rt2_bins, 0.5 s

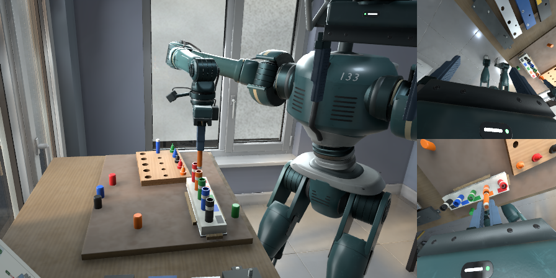R 353 -228 190, 1 0 -100, -66 -75 0, 13. L 508 226 423, 0 0 -100, 0 -100 0, 110. Base. Camera 950 371 509, -68 -65 -34, -70 71 4

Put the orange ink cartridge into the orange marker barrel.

0 128 127 104 128 128 128 234 128 128 128 128 128 128 0 128 128 128
